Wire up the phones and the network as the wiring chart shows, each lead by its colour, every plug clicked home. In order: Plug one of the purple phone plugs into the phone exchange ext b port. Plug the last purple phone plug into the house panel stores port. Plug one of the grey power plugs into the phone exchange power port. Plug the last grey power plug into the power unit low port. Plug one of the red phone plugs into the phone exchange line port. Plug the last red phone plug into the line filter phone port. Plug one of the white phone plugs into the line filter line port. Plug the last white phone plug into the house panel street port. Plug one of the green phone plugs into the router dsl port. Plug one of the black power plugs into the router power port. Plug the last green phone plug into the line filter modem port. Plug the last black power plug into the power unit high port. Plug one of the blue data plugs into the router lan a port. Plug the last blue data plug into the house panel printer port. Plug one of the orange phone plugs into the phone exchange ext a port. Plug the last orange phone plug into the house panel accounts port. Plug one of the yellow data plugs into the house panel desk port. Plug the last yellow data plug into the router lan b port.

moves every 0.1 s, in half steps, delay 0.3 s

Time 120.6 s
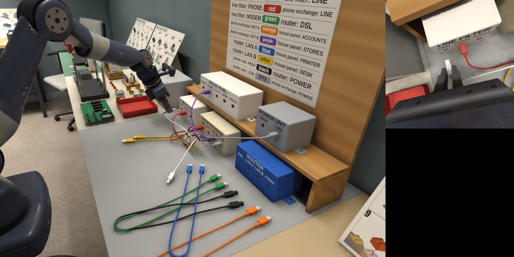C528 R478607492539590520543501410013e413515420

hold
R502498499
R506496500
R508496500499498502500
R510498501
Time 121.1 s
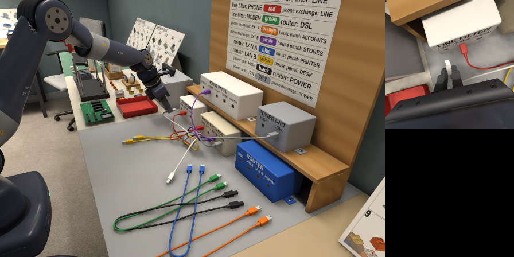C528 R478607493539590520543501410013e413515420

R510498501499500502500
R510498501
R510498501
R510498501
R508498500
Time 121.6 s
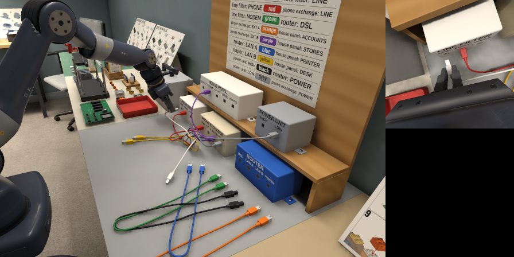C528 R480607493538591519544501410013e414517421

R510496503
R510496503
R510498503
R510498503
R510498503
